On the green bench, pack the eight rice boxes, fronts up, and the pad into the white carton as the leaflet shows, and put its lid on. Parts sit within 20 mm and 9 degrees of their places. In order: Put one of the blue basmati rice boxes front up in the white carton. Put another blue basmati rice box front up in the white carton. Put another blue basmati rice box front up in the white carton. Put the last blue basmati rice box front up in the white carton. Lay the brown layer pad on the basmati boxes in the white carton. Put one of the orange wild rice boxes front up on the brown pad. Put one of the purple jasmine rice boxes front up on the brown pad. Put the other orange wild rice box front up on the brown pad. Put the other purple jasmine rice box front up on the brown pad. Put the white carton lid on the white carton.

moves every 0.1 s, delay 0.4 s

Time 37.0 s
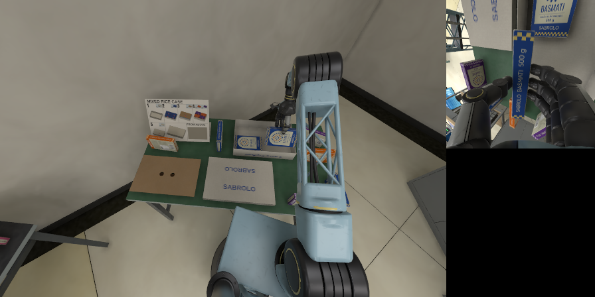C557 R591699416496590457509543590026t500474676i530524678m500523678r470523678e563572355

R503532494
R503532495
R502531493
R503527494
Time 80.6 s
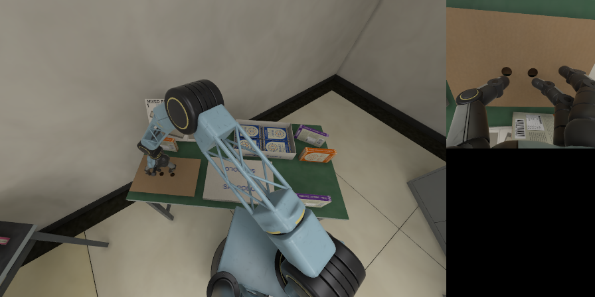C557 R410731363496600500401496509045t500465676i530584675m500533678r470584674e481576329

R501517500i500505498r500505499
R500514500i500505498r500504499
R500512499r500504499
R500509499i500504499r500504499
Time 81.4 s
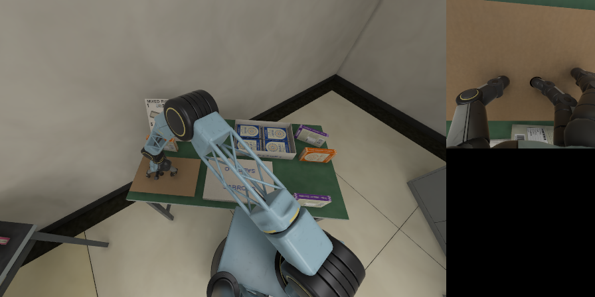C557 R410743363496600500401496510045t500465676i530603668m500533678r470602669e477585330

Ri500504498r500504498
Ri500504498
Ri500504498r500503499
Rr500503499
Rt500505501i500503499m500493501r500503499
Rt500508501i500503498m500495501r500504498
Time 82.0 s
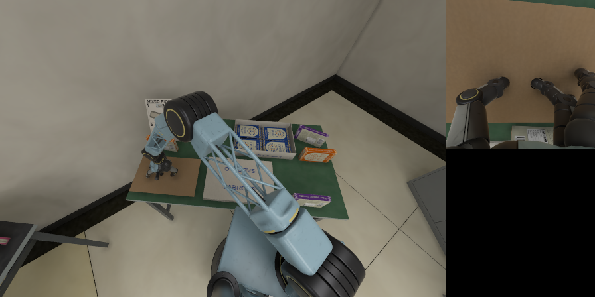C557 R410744363496600501401496510043t500466675i530608667m500532678r470608666e477586330

Rt500510502i500504498m500494502r500504498
Rt500511501i500504497m500492500r500504497
Rt500512500m500490499r500504497
Rt500512498i500503498m500487497r500504498
Rt500512496
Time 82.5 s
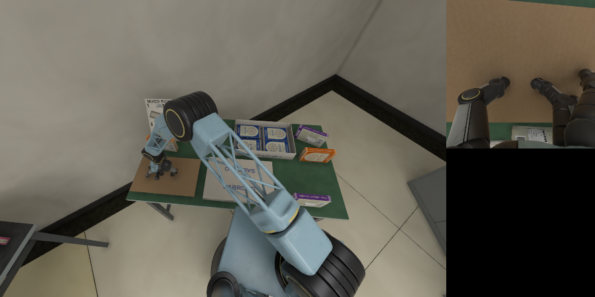C557 R410744363497600500401497510039t500467676i530615663m500530679r470615664e476586330

Rt500509495r500503498
Rt500505496i500502499r500505496
Rt500504495i500502498
Rt500505495i500503498m500487497
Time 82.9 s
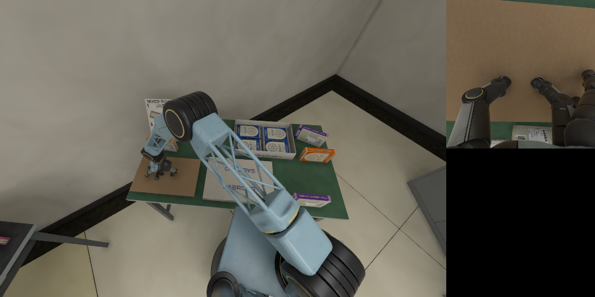C557 R410744363498600500400498510037t500469678i530619660m500530680r470621660e476586330

Rt500507496i500503498m500488497r500501499
Rt500509497i500502499m500488496
R502503499t500511500i500503498r500501499
R509497499
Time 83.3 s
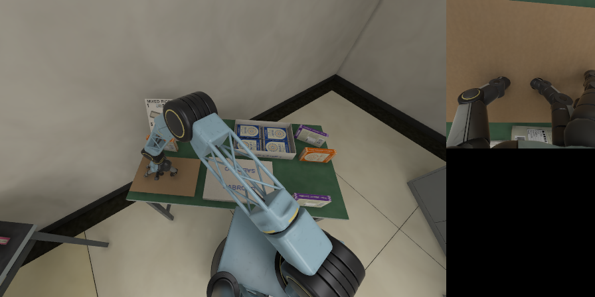C557 R410744363497600501401497510037t500467675i530621659m500527680r470626656e476586330

R517490500
R527483502t500500502m500495498r500502498
R537478502t500499502m500492497
R547475503m500490497
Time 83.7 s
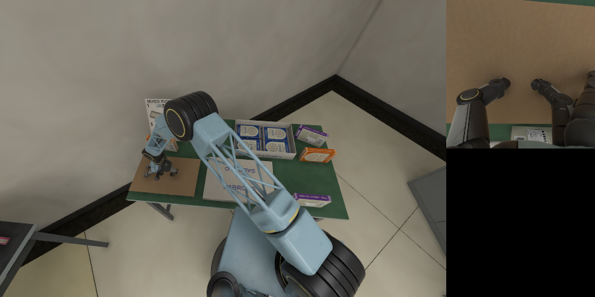C557 R410744363496600501401496510035t500469674i530625657m500527679r470625656e477586330

R554473503m500488496
R557472504t500503499m500488497
R558473505t500506497
R559475507
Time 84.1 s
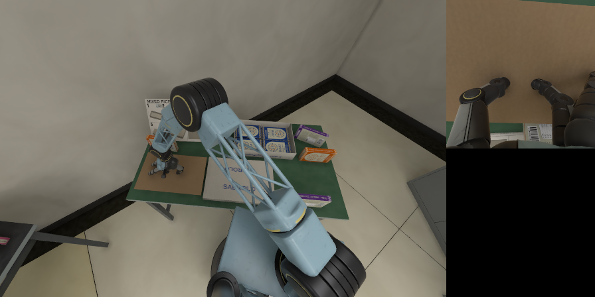C557 R423736363496600501401496509035t500468677i530627655m500526678r470626656e484576331

R560477509
R561481512t500504498m500503500
R561486517t500506498m500504500
R560493524t500508498m500505500
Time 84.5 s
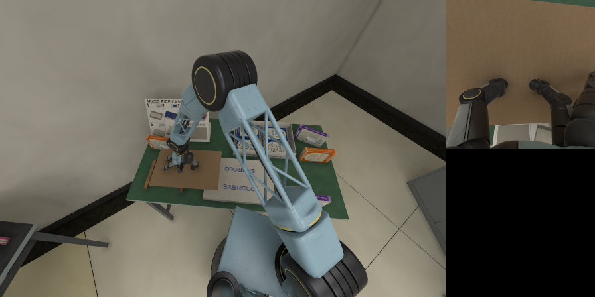C557 R448725365495600501401495509033t500467677i530627655m500523678r470626656e499560332

R558498529t500508498
R556503532t500507499m500500501
R555505534t500504500m500496500
R556505534
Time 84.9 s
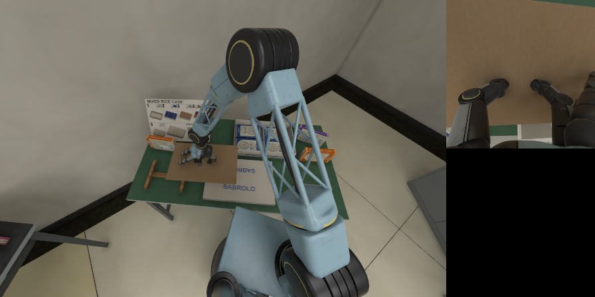C557 R473717371496600501401496509034t500469675i530627655m500526678r470626656e518549334

R556504535
R555505535
R554505535
R554505535
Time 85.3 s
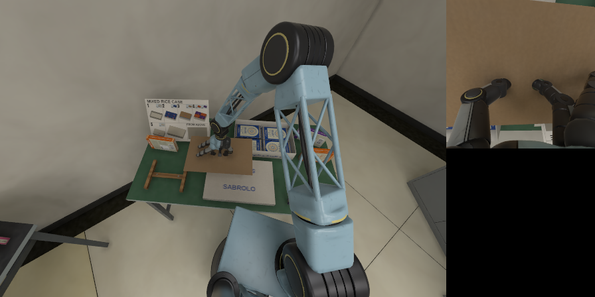C557 R498718385496600500400496509033t500472676i530627655m500528679r470626656e538550340

R555505534
R555505535
R555505535
R555505535
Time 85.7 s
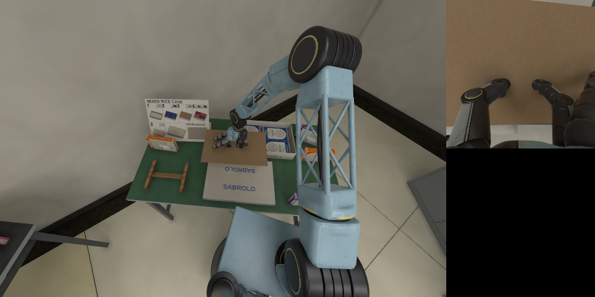C557 R518719398496600500401496509033t500472676i530627655m500528679r470626656e557554345

R553506533
R548506531
R543506528
R536506523
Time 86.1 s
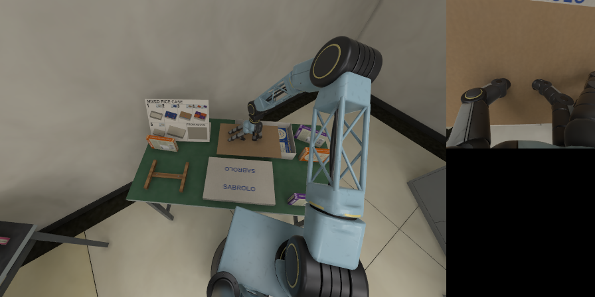C557 R545721414496600500401496509033t500472676i530627655m500528679r470626656e574561348

R529507518
R516505510
hold
hold
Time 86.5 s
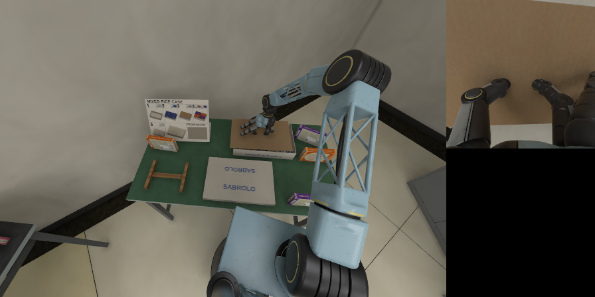C557 R563723426496600500401496509033t500472676i530627655m500528679r470626656e588570350

hold
hold
hold
R501507500500500501500
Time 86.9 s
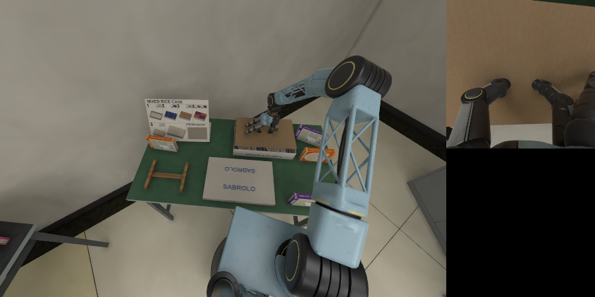C557 R571724430496600500401496509033t500472676i530627655m500528679r470626656e592575351

R502513500500500502500
R502516500
R500513500
R499512500
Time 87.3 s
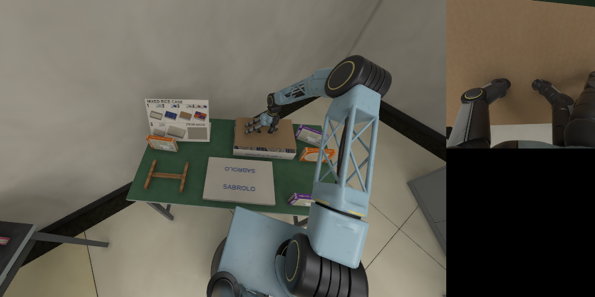C557 R571724431496600500401496509033t500472676i530627655m500528679r470626656e592575351

R500511500
R501511500
R500510500
R500511500
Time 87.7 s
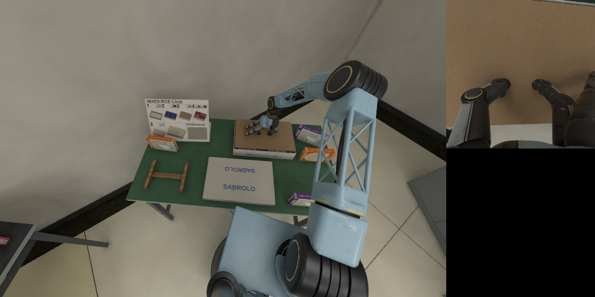C557 R571730430494600500401494509033t500472676i530627655m500528679r470626656e593579352

R500511500
R500509499
R500505500
hold
